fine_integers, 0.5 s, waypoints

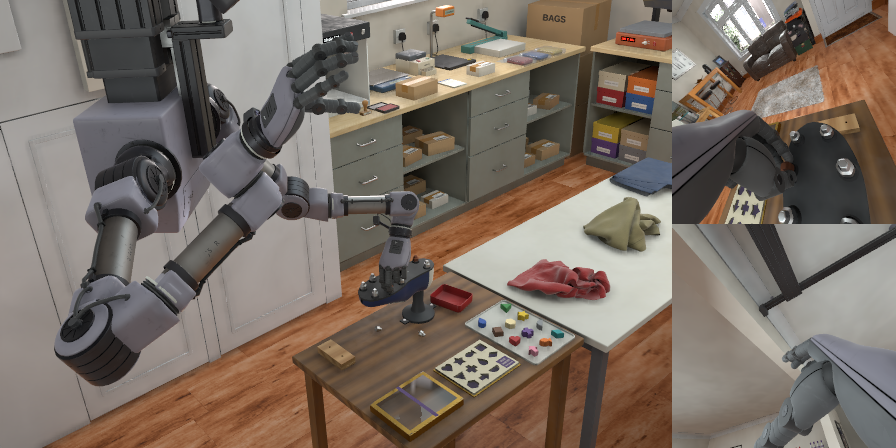R 451 -341 972, 96 26 11, 2 -44 90, 96, tips 15 -12 123, 26 105 124, 5 106 125, -16 106 122, -40 102 103. L 454 343 190, -1 1 -100, 26 97 0, 9, tips 15 -34 124, 21 -58 125, 5 -58 125, -11 -40 61, -27 -38 56. Base. Camera 556 -1279 1232, -13 88 -46, 99 11 -7
45142,-34097,97156,13547,11279,17911,9600,1501,-1206,12306,2592,10545,12443,500,10635,12531,-1610,10621,12173,-3973,10203,10318,45350,34297,19018,-4134,-31077,-92,909,1486,-3418,12387,2146,-5850,12503,500,-5804,12453,-1142,-4025,6116,-2711,-3757,5584,0,0,0

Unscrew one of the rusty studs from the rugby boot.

45142,-34109,97163,13546,11270,17912,9600,1499,-1201,12307,2592,10539,12445,500,10631,12533,-1610,10615,12175,-3972,10200,10320,45425,34154,19020,12192,-28912,-38,0,1814,-5829,11432,2046,-4550,12003,500,-4658,11911,-1149,-4151,5636,-2713,-3858,5248,4,-9,-4
